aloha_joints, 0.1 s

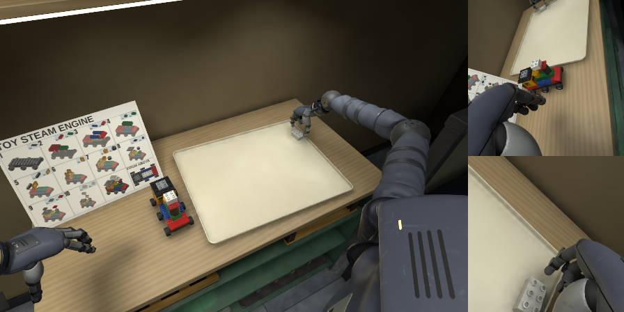R joints 78 96 -94 64 102 -40 -7, 393 -775 50, 0 0 -100, 88 -48 0, 39, tips 15 9 125, 15 83 126, 7 43 74, -10 40 66, -22 39 59. L joints 88 23 -54 56 101 -100 -57, 614 131 254, 0 0 -100, 8 100 0, 96, tips 15 12 123, 21 -106 124, 4 -106 125, -13 -107 122, -28 -104 102. Torso joints 632. Base. Camera 216 192 818, 32 -63 -71, -89 -46 2
[1.533, 0.409, -0.938, 0.979, 1.770, -1.743, -0.992, 1.00, 0.015, 0.012, 0.123, 0.021, -0.106, 0.124, 0.004, -0.106, 0.125, -0.013, -0.107, 0.122, -0.028, -0.104, 0.102, 1.363, 1.683, -1.639, 1.119, 1.788, -0.694, -0.124, 0.41, 0.015, 0.009, 0.125, 0.015, 0.083, 0.126, 0.007, 0.043, 0.074, -0.010, 0.040, 0.066, -0.022, 0.039, 0.059, 0.632, 0.000, 0.000, 0.000]

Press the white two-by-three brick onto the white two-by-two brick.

[1.533, 0.409, -0.938, 0.979, 1.770, -1.743, -0.992, 1.00, 0.015, 0.012, 0.123, 0.021, -0.106, 0.124, 0.004, -0.106, 0.125, -0.013, -0.107, 0.122, -0.028, -0.104, 0.102, 1.344, 1.671, -1.669, 1.108, 1.824, -0.651, -0.138, 0.35, 0.015, 0.012, 0.125, 0.015, 0.078, 0.126, 0.007, 0.044, 0.074, -0.010, 0.040, 0.066, -0.022, 0.039, 0.059, 0.632, 0.000, 0.000, 0.000]
